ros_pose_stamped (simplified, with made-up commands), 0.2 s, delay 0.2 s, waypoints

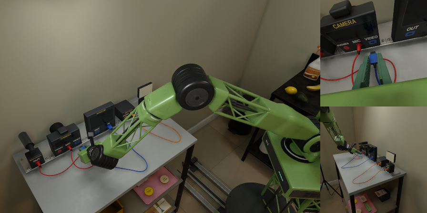R 1121 38 48, 59 -59 -55, -70 -71 1, 19. Base. Camera 798 797 1000, -3 -76 -65, -100 -2 7
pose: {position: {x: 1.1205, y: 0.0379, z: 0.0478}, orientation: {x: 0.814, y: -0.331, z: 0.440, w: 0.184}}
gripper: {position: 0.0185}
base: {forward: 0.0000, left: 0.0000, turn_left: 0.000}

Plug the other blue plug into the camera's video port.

pose: {position: {x: 1.1380, y: 0.0192, z: 0.0387}, orientation: {x: 0.803, y: -0.344, z: 0.447, w: 0.192}}
gripper: {position: 0.0000}
base: {forward: 0.0000, left: 0.0001, turn_left: 0.001}
